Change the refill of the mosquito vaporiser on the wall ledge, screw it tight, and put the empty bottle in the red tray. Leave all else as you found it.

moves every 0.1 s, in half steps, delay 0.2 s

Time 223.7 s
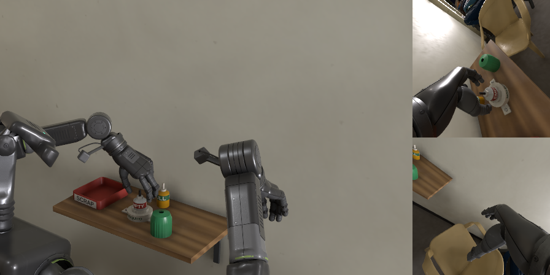C523 R535687571500600500556500583096t515488623i521606624m504606625r487607622l472604602e524689492 L464728679516596525415500553056t516489625i524417626m506418626r490460566l478461559e363695667

Lt500490499i500506499m500505499r500500499l500500499
Lt499505500i500499500m500497500r500500501l500500501
hold
hold
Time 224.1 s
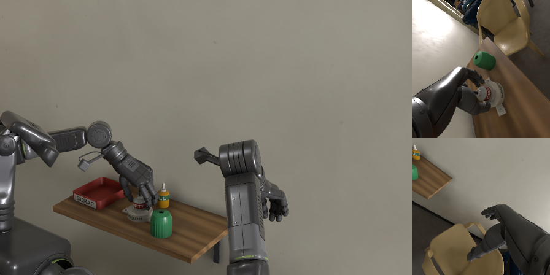C523 R535687571500600500556500583096t515488623i521606624m504606625r487607622l472604602e524689492 L464731679516596525415500553045t516482624i524422625m506423625r490460565l479461559e363696667

hold
Lt500493500i500506500m500506500
Lt500487500i500512500m500512500
Li500512500m500512500
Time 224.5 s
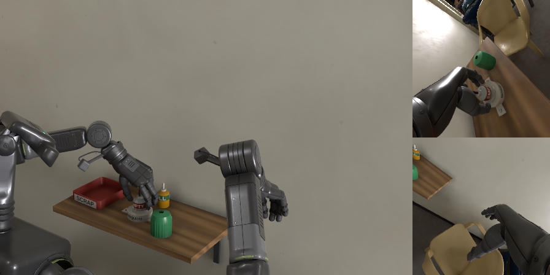C523 R535687571500600500556500583096t515488623i521606624m504606625r487607622l472604602e524689492 L464731679516596525415500553053t515487624i524420626m506420625r490459566l479461559e363696667

Lt500489500i500506500m500511500
Lt500501500m499500500
Lt501496499i500503499m500501499l500500499
Lt501491497i499505498m500502498r500500497l500500497
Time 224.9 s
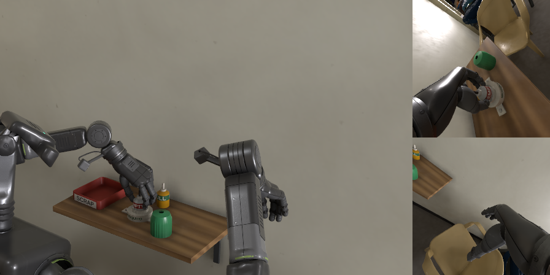C523 R535687571500600500556500583096t515488623i521606624m504606625r487607622l472604602e524689492 L464731679516596525415500553033t515478625i524430626m506430626r490459566l479461559e363696667

Lt501491498i499504499
L498484499t501491498i499506499m500504499
L498460499r500500497l501499498e504476497
L484444509l501499498
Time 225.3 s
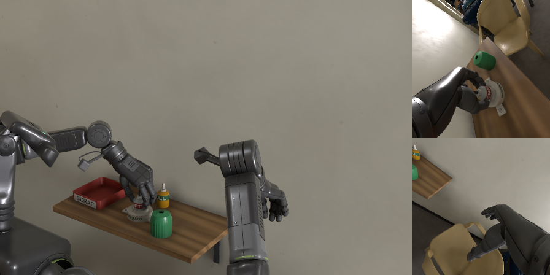C523 R535687571500600500556500583096t515488623i521606624m504606625r487607622l472604602e524689492 L464731679516596525415500553032t515477624i524430625m506430625r490459563l479460557e363696667

L460448528m500504499r500500497l501499498
L438464548t501491498r500500497l500500498
L420482564t501490498l500500498
L414494567m500504499r499499497l500500498e450506500
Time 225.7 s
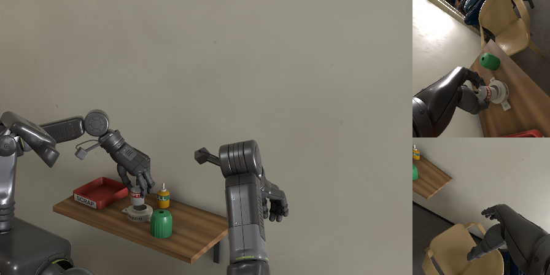C523 R535687571500600500556500583096t515488623i521606624m504606625r487607622l472604602e524689492 L460721682516596525415500553032t515477624i524431626m506431625r491460560l479459555e359692667

L413498569l500499498e451504499
L420498564e461504497
L430502555r500499499l500499499e470506497
L449508541
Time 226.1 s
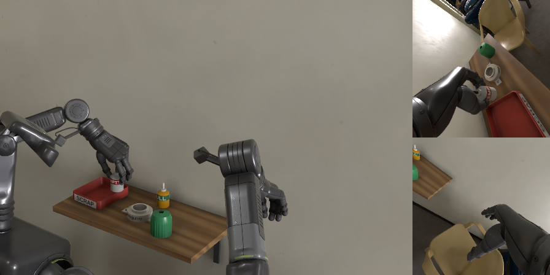C523 R535687571500600500556500583096t515488623i521606624m504606625r487607622l472604602e524689492 L445720695516596525415500553031t515477624i524431626m506431625r490459557l479459552e351693667

L469522524
L485520510r500499499
L495510502
hold
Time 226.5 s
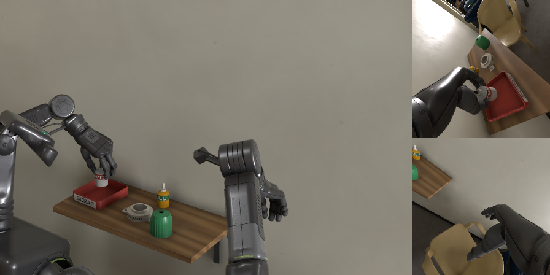C523 R535687571500600500556500583096t515488623i521606624m504606625r487607622l472604602e524689491 L434723704516596525415500553031t515477624i524431626m506431625r490458557l478458551e346695666

hold
hold
hold
L498518499
L498538499
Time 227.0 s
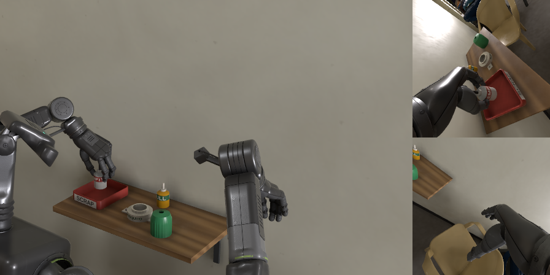C523 R535687571500600500556500583096t515488623i521606624m504606625r487607622l472604602e524689491 L433724704516596525415500553031t515477624i524431626m506431625r490457556l478458551e345696666

L497542501
L497528501
L498512499
hold
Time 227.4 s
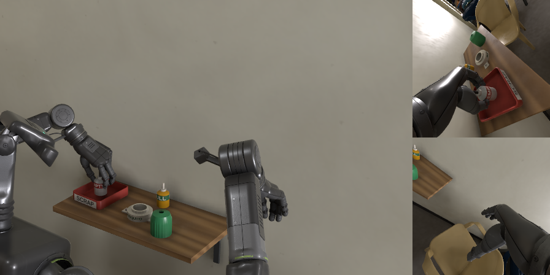C523 R535687571500600500556500583096t515488623i521606624m504606625r487607622l472604602e524689491 L433731704516596525415500553031t515477624i524431626m506431625r490457556l478458551e344699666

hold
L496500498
hold
hold
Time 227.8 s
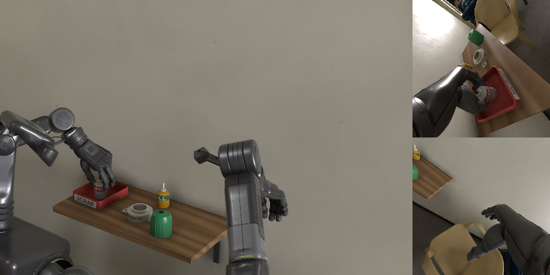C523 R535687571500600500556500583096t515488623i521606624m504606625r487607622l472604602e524689491 L433732704516596525415500553031t515477624i524431626m506431625r490457556l478458551e344700666

L498498499
Lt500493499i500505499m500503499
Lt500498500i500502500m500501500
L498498499500498500500t500501500i500499500m500499500
Lt500501500i500498500m500498500
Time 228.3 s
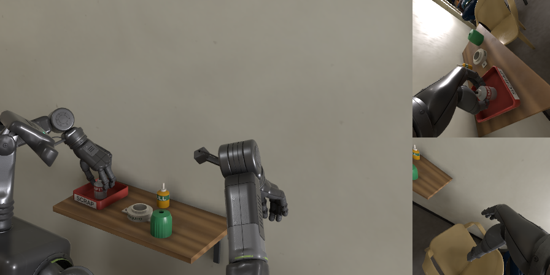C523 R535687571500600500556500583096t515488623i521606624m504606625r487607622l472604602e524689491 L433732704516596525415500553032t515478624i524431626m506431625r490457556l478458551e344700666

L498498499500502500500t500501500i500498500m500498500
Lt500502500i500497500m500497500
L498498499500504500500t500505500i500493500m500494500r500501501l500501501
L497494501t501507500i500492500m500493500r500503503l500500503
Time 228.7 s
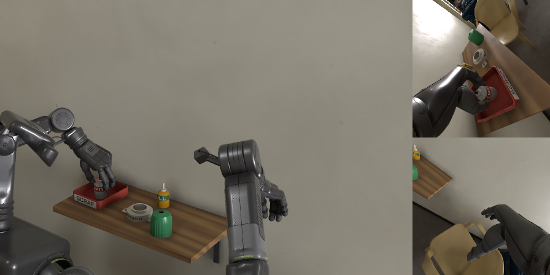C523 R535687571500600500556500583096t515488623i521606624m504606625r487607622l472604602e524689491 L433732704516596525415500553036t514479624i524428626m506428625r490457556l478458551e344700666

L498486499501498498500t501505500m500494500r500502506l500502505
L498464499l500501503
L498446499t500501500r500500503l501503504e508470502
L508426498r500500502l501501503
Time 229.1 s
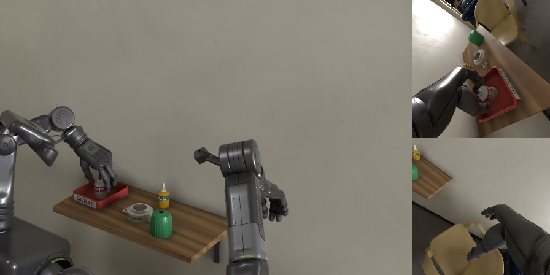C523 R535687571500600500556500583096t515488623i521606624m504606625r487607622l472604602e524689491 L433729704516595525415500553050t515485624i524421626m506421625r490460561l478460555e344699666

L522422493r500500502l501501503
L557444487r500500502
L586482480r500500502l500500501
L604504476r500500502e587490499
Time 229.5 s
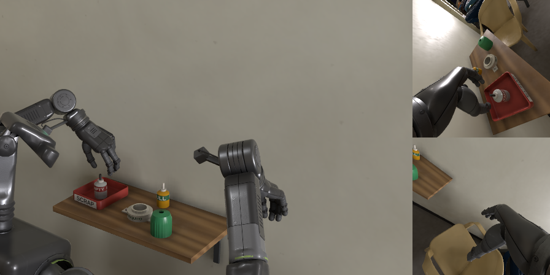C523 R535686571500600500556500583096t515488623i521606624m504606625r487607622l472604602e524689492 L439716703516595525415501553050t515486624i524421626m506421625r490460564l479461559e351691667

L605506477e590488494
L601504477
L599504476
L586502480
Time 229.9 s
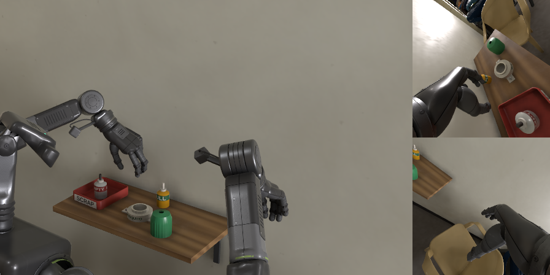C523 R535687571500600500556500583096t515488623i521606624m504606625r487607622l472604602e524689492 L461717699516596525415500553050t515486624i524421626m506421625r490460566l479461559e370690666

L573502482
L552502487
L537500490
L516500495
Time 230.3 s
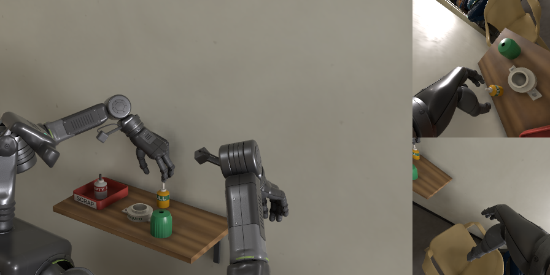C523 R535687571500600500556500583096t515488623i521606624m504606625r487607622l472604602e524689492 L477718695516596525415500553050t515486624i524420626m506421625r490460566l479461559e386689661

L504498497
hold
L496498500500500500500
hold
hold
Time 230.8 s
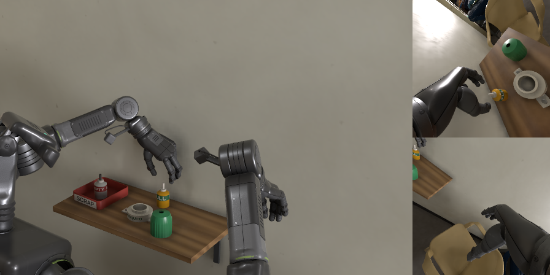C523 R535687571500600500556500583096t515488623i521606624m504606625r487607622l472604602e524689492 L480718694516596525415500553050t515486624i524420626m506421625r490460566l479461559e389689660

L497518501
L497540501e495516504
L496556503
L497554501
L496550500
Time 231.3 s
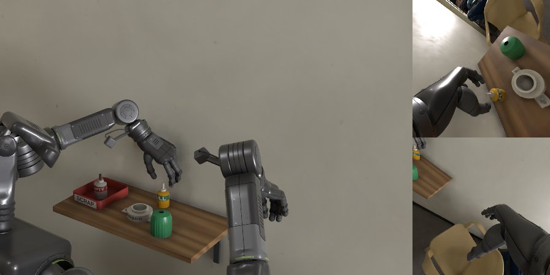C523 R535687571500600500556500583096t515488623i521606624m504606625r487607622l472604602e524689492 L480724695516596525415500553050t515486624i524420626m506421625r490460566l479461559e388692661

L497532501
L497514501
hold
L496498498
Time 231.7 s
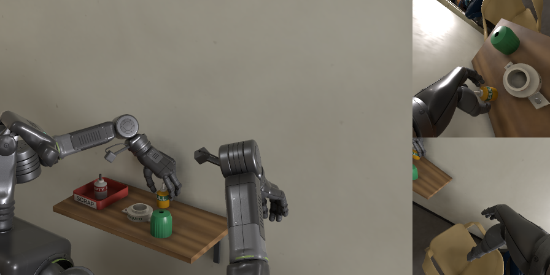C523 R535687571500600500556500583096t515488623i521606624m504606625r487607622l472604602e524689492 L480733695516596525415500553050t515486624i524420626m506421625r490460566l479461559e387697662

hold
hold
Lt500494500i500506500m500506500
Lt500489500i500512500m500511500
